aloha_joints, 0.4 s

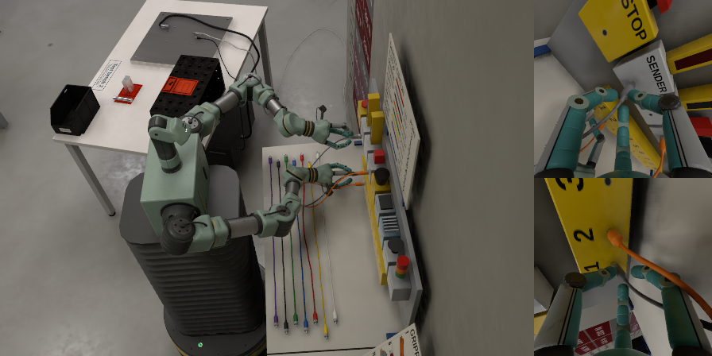R joints 64 -16 -103 61 18 -81 -25, 626 219 864, 92 18 -34, -39 47 -79, 24, tips 0 -19 146, 19 11 147, -17 10 147. L joints 71 57 -77 122 38 -79 -80, 626 273 1029, 92 0 -39, 39 1 92, 18, tips 0 16 146, 15 -9 146, -15 -9 146. Torso joints 364. Base. Camera 447 -1100 2553, -7 62 -78, 99 -2 -11
[1.231, 0.992, -1.350, 2.126, 0.656, -1.381, -1.401, 0.13, 0.000, 0.016, 0.146, 0.015, -0.009, 0.146, -0.015, -0.009, 0.146, 1.120, -0.284, -1.795, 1.070, 0.319, -1.405, -0.436, 0.17, 0.000, -0.019, 0.146, 0.019, 0.011, 0.147, -0.017, 0.010, 0.147, 0.364, 0.000, 0.000, 0.000]

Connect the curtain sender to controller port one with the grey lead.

[1.179, 0.998, -1.347, 2.140, 0.522, -1.355, -1.367, 0.14, 0.000, 0.018, 0.147, 0.016, -0.009, 0.146, -0.015, -0.009, 0.147, 1.091, -0.306, -1.815, 1.029, 0.250, -1.431, -0.387, 0.00, 0.000, -0.008, 0.141, 0.002, 0.002, 0.139, -0.001, 0.001, 0.138, 0.364, 0.000, 0.000, -0.001]
